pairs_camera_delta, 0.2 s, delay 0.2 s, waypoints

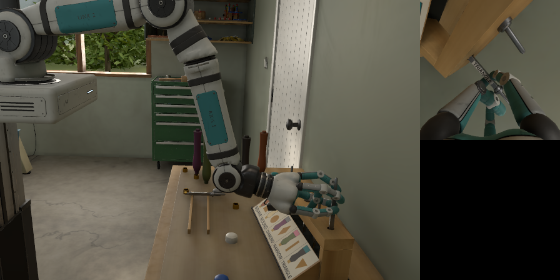R 284 154 854, 96 28 -6, 24 -90 -37, 54, tips 0 28 100, 11 -3 149, 23 31 146, -23 31 146, -10 -2 148. Base. Camera 1418, 3 -96 -27

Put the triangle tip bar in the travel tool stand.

position x=-1 y=+31 z=+8 grip=+1 thumb thumb_x=+0 thumb_y=+0 thumb_z=-1 index index_x=-12 index_y=+1 index_z=-6 middle middle_x=+0 middle_y=+1 middle_z=+1 ring ring_x=+0 ring_y=+1 ring_z=+1 little little_x=+12 little_y=+2 little_z=-7 | base forward=+0 left=+0 turn_left=-0.1
